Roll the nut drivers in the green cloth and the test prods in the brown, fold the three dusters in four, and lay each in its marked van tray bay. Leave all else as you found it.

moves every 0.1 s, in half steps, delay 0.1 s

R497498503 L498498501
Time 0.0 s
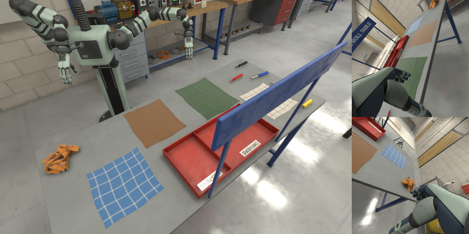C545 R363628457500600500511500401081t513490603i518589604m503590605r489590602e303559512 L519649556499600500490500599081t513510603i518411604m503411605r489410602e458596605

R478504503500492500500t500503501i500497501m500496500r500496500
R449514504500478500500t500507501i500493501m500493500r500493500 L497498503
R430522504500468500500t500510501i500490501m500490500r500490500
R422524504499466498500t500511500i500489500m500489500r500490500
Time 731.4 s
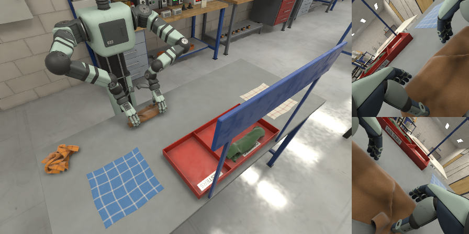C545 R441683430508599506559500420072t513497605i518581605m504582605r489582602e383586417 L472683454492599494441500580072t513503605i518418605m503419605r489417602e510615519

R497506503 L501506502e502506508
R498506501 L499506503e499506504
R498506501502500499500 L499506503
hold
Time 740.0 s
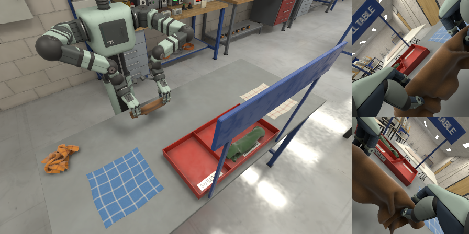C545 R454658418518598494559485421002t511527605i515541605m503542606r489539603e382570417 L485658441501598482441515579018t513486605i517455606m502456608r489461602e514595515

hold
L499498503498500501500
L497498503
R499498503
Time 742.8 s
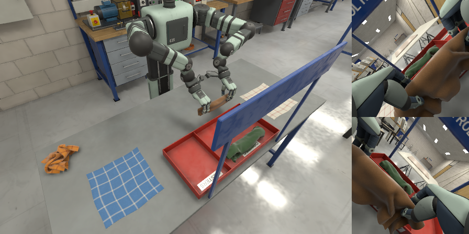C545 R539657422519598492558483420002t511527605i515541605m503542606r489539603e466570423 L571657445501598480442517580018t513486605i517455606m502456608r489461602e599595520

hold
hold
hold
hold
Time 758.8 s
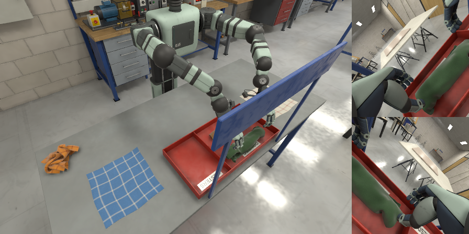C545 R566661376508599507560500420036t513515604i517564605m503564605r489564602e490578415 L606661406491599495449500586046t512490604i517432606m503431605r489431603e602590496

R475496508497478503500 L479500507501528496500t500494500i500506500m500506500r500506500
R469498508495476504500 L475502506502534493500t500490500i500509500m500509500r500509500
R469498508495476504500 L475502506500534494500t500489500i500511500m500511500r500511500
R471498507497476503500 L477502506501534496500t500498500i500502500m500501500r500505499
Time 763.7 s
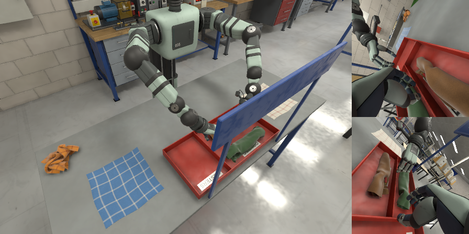C545 R544662381514599501599486507036t513515604i517564605m503564605r489564602e464577408 L576670406512598483581501559008t512476605i518446605m504464594r491465592e595588489

Lm500504496r501504497
Lm500504496r500504496
Lm500504496r501504496
Lm500504496r500504496
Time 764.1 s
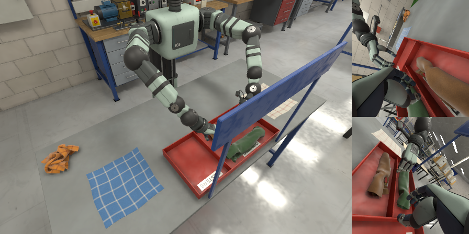C545 R544662381514599501599486507036t513515604i517564605m503564605r489564602e464577408 L576670406512598483581501559005t512476605i518446605m504470589r492470587e596588489

L499498504m500503496r501503496
Lm500503496r500503496
Lm500503496r501503496
Lm500503496r500503496
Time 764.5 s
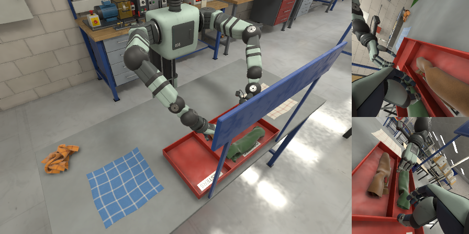C545 R544662381514599501599486507036t513515604i517564605m503564605r489564602e464577408 L576670406512598483581501559004t512476605i518446605m504473585r492474582e596588489

Lm501503496r500503496
Lr500503496
Lt500499500m500502497r501503496
Lm500502497r501502496
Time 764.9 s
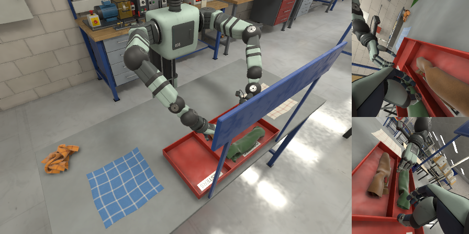C545 R544662381514599501599486507036t513515604i517564605m503564605r489564602e464577408 L576670406512598483581501559004t513477605i518446605m505474583r493478577e596588489

hold
Lm500501497r500500498
Lm500501497r500500498
hold
L499502504m500501497r500500498
L499506504
L499510504m500501497r500500498
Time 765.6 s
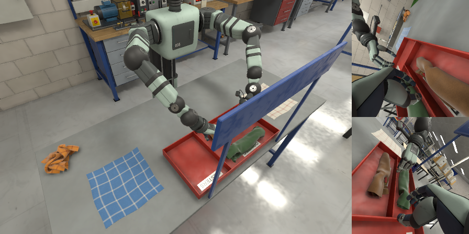C545 R544662381514599501599486507036t513515604i517564605m503564605r489564602e464577408 L576670406512598483581501559004t513477605i518446605m504475581r493479573e596589489

L497510503m500501497
L497510503r500500498
L497508505m500501497
L497510505
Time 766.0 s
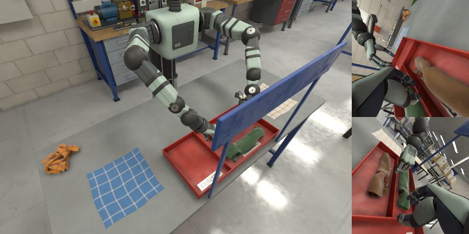C545 R544662381514599501599486507036t513515604i517564605m503564605r489564602e464577408 L576673406512598483581501559003t513477605i518446605m504475579r493479571e595590488

L497510505r500499499
L499510504m500500498
L499508504m500500498r500499499
L499510503m500500498r500500498
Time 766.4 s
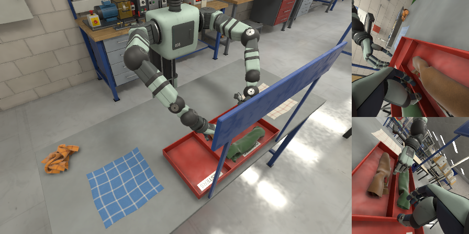C545 R544662381514599501599486507036t513515604i517564605m503564605r489564602e464577408 L576675407512598483581501559003t513477605i518446605m504475577r493478569e595592488

L499510503m500500498
L499510504m500500498r500500498
L499510504m500500498
L501510502m500500498r500500498
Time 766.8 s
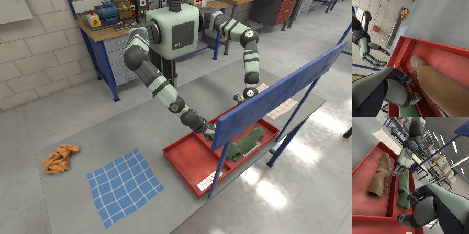C545 R544662381514599501599486507036t513515604i517564605m503564605r489564602e464577408 L575677407512598483581501559003t513476605i518446605m504475575r493478567e594593488

L501508502m500500498r500499498
L499508503m500500498
L499510503m500500498
L499510504m500500498r499499498
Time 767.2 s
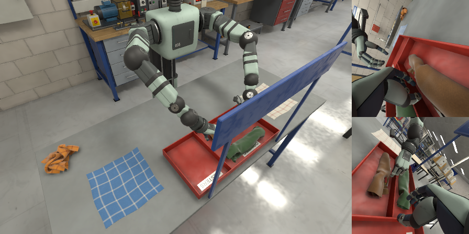C545 R544662381514599501599486507036t513515604i517564605m503564605r489564602e464577408 L576680407512598483581500559003t513476605i518446605m504475573r493477565e593595487

L499508504m500500498
L501508502
L499506503m500500498r500499498
hold
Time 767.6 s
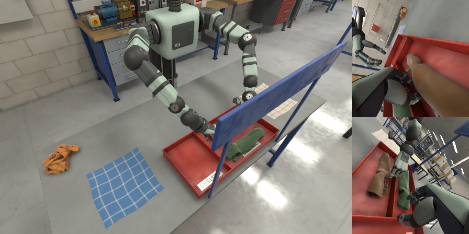C545 R544662381514599501599486507036t513515604i517564605m503564605r489564602e464577408 L576682406512598483581501559003t513476605i518446605m504475570r492476563e592597487

Lm500499498
Lr500499498
Lm500499499
L500498506m500499498e500512500
L497498509r500499498
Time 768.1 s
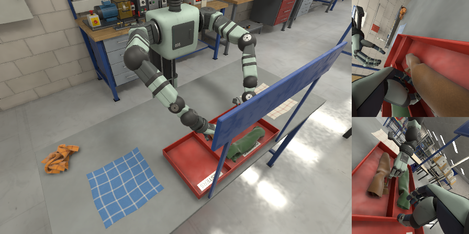C545 R544662381514599501599486507036t513515604i517564605m503564605r489564602e464577408 L575682406512598483581500559004t513476605i518446605m504474568r492475560e592597487

L495498512
L495496510m500499498
L495498510r500499499
L495498510r500499499
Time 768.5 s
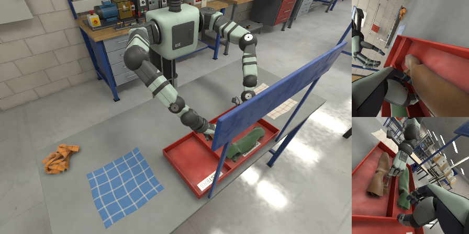C545 R544662381514599501599486507036t513515604i517564605m503564605r489564602e464577408 L574682408512598483581501559004t513476605i518446605m504473565r492474558e594597488

L495498510m500499498r500499499
L495498510501500502500r500499499
L495498510
L495498510m500499498
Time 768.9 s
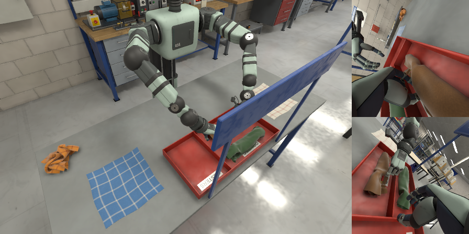C545 R544662380514599501599486507036t513515604i517564605m503564605r489564602e464577408 L573682410511598483581501559005t513476605i518446605m504472563r492472557e595597489

L495498510
L495500512
Lm500499499
hold
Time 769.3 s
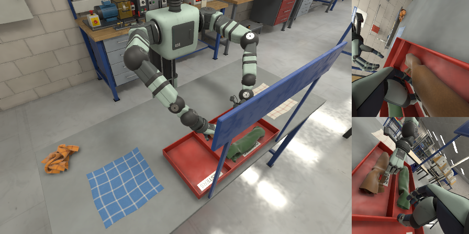C545 R544662381514599501599486507036t513515604i517564605m503564605r489564602e464577408 L572683411511598483581501559005t513476605i518446605m504471561r492472557e596597490

hold
hold
R499498504499496498500t500503500i500497500m500498500r500497500 L500484500
R499498504501492497500t500507500i500494500m500494500r500494500 L502470499
R499498503501492497500t500510500i500491500m500491500r500491500 L503466497
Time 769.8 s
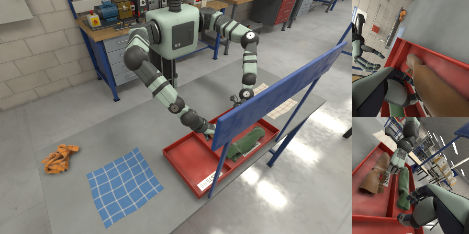C545 R544662381515599501598485509034t513516604i517562605m503563605r489563602e464577408 L573681411511598483581501559006t513476605i518446605m504470561r492472557e596596490

R501498504499492496500t500511500i500489500m500489500r500489500 L503466497
R501500502499494496500t500501500i500498500m501500500r500494500 L503468497
R499500503t500498500i500499500m501500500 L504480499499500498500
R499498504500498500500t499500500i500498500m500498500r500499500
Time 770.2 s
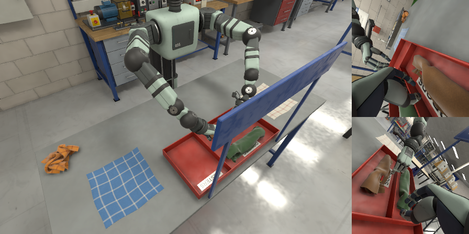C545 R544662381517599502598483514017t513525604i517554605m504555605r489553602e464578408 L573674410511598483581501559006t513476605i518446605m504470561r492472557e597591491

Rt500504500i500495500r500497500
R499498503500500500500m499495500
R499498504t500501500i500498500m500499500
Ri500499500 Lt500501499i500499500m500501505r500501505
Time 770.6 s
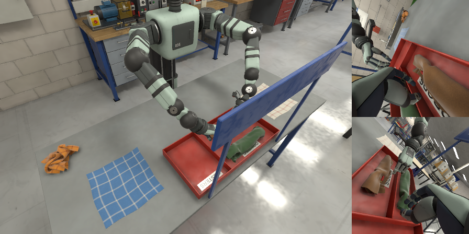C545 R544662381517599502597483515011t513527604i517550606m503551605r489550602e464578408 L574674410512598483581500559006t513476605i518446605m504470561r492472557e597590491

R501500508499496498500t500501500m501500500 L510492505503496501500t500504499i500495500m500485536r498486536
R501504515501490496500t500505499i500497499m500498500 L523486507506492504500t500508500i500492501m499472542r497469543
R502508520502486493500t501510497i500494498m500497499 L534482508507488508500t500510500i500490500m499469532r498467534
R503508522502484493500t500501500i500501500m500498500 L534482508509488508500i500493500
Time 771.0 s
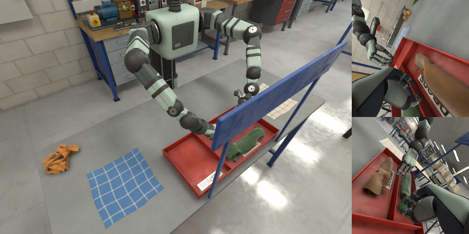C545 R544663383519598504596481519008t513529604i517548605m504551605r489550602e464579408 L577672410510598486578501562021t513481604i518440606m504454598r490455595e598590491

R503508522502486493500m499500500r500501500 L534480508509488508500m500486504r500487503
R502508520501486491500i500503501m500500501 L532480508509488508500r499491502
R500508521504486492500 L532482508509488508500
R502508520502486493500 L534482508506488506500
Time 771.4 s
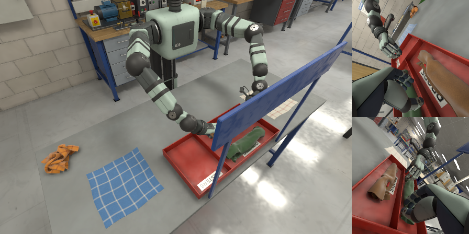C545 R545665387524597509592474531008t513529604i517549605m503550606r489551602e465584408 L585668412505600494571501570039t513487604i518435605m504435605r489434602e600587493

R504506520502486493500r500499500 L532482508507488508500
R503508522502486493500 L532482508509490508500
R506510523503484491500 L532488507506488504500
R509516527505482490500 L531494505503486501500
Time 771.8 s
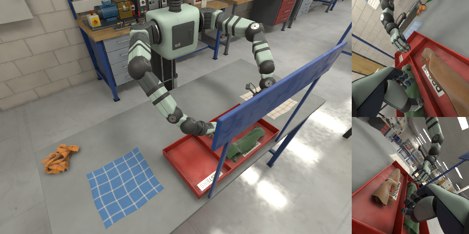C545 R546668392529595513586468540008t513529604i517549605m504549606r489550602e466589408 L592665413500600499564500577040t513487604i518435605m504434605r489434602e600586494

R511520528506482492500 L529498505500484500500
R512520532506482492500 L530500507500484500500
R512520530505482490500 L530500507500486500500
R512518530505482490500 L529498505500486500500
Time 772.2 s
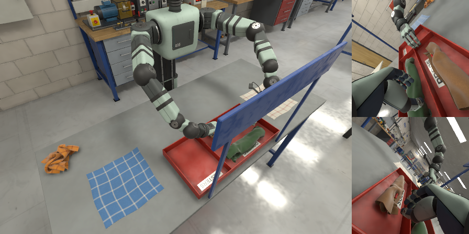C545 R549672398533592522577461550008t513529604i517549605m504549606r489550602e470597409 L599665414500600500555500583040t513487604i518435605m504434605r489434602e602587496

R507512521504488494500 L520498504500488500500
R503504510501494497500
hold
hold
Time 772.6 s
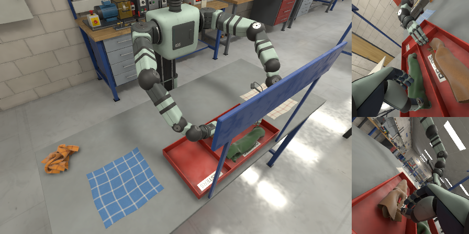C545 R550674400534591525573458554008t513529604i517549605m504549606r489550602e473602411 L602665414500600500551500586040t513487604i518435605m504434605r489434602e603587497

hold
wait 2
R501502504497502503500
R504508505496502506500
R504508507494502508500 L499498504
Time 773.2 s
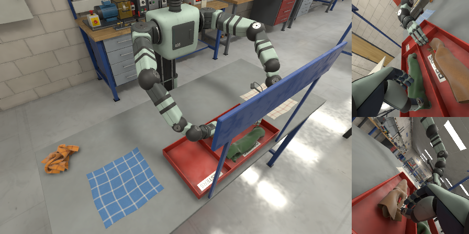C545 R550674400533591524574459554008t513529604i517549605m504549606r489550602e473601411 L602665414500600500551500586040t513487604i518435605m504434605r489434602e603587497

R504508505494502508500
R504506505494500506500
R504508505494500506500
R504508505496502508500
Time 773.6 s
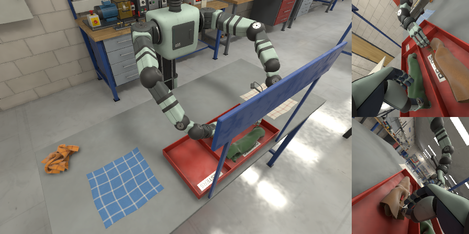C545 R552677400528594520576466555008t513529604i517549605m504549606r489550602e476599411 L602665414500600500551500586040t513487604i518435605m504434605r489434602e603587497

R501508504496502508500
R501508504
R499508504498500501500
R499510504
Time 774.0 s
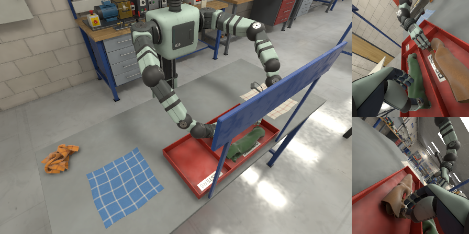C545 R552679401524595517578470555008t513529604i517549605m504549606r489550602e477598411 L602665414500600500551500586040t513487604i518435605m504434605r489434602e603587497

R499510503
R499510503
R499508504
R499508504
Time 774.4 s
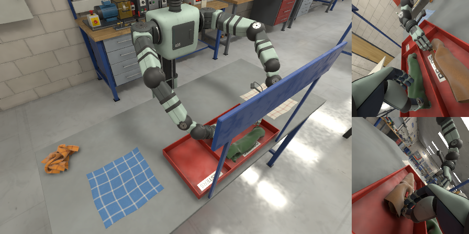C545 R552682401524596517578470555008t513529604i517549605m504549606r489550602e478601412 L602665414500600500551500586040t513487604i518435605m504434605r489434602e603587497

hold
hold
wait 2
R501498504
R504498507
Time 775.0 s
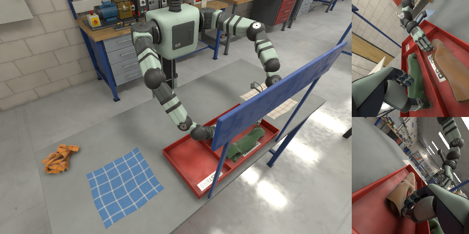C545 R553683401524596517578470555008t513529604i517549605m504549606r489550602e478602412 L602665414500600500551500586040t513487604i518435605m504434605r489434602e603587497

R508498510
R508498510
R507498508
R507498508
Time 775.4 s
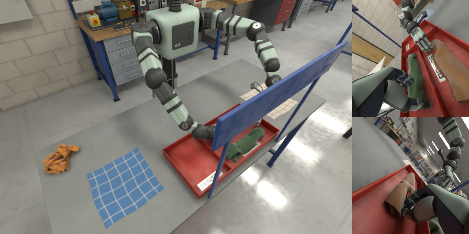C545 R554683402524596517578470555008t513529604i517549605m504549606r489550602e480602413 L602665414500600500551500586040t513487604i518435605m504434605r489434602e603587497

R507498508
R507498508
R507498508498500501500
R508500510
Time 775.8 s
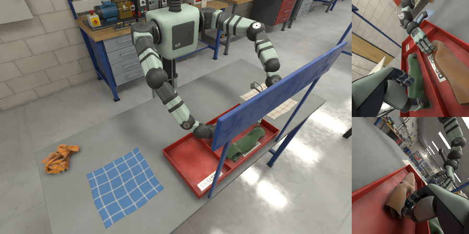C545 R556683403524596517578470555008t513529604i517549605m504549606r489550602e481602413 L602665414500600500551500586040t513487604i518435605m504434605r489434602e603587497

R508498510
R507498508
R507498508i500501500
R507498508
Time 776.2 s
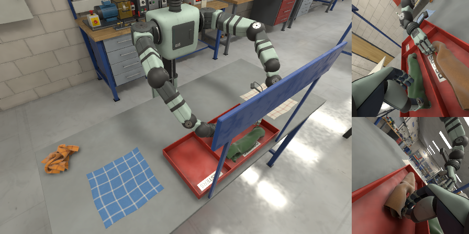C545 R558683405524596516578471555008t513529604i517549605m504549606r489550602e482602413 L602665414500600500551500586040t513487604i518435605m504434605r489434602e603587497

R507498508
R507498508
R505498509
R505498509
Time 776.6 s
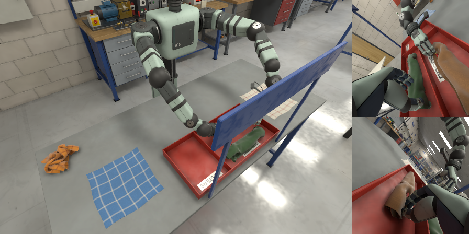C545 R560683406524596516578471555008t513529604i517549605m504549606r489550602e483602414 L602665414500600500551500586040t513487604i518435605m504434605r489434602e603587497

R504498507
hold
Rt500500501
hold
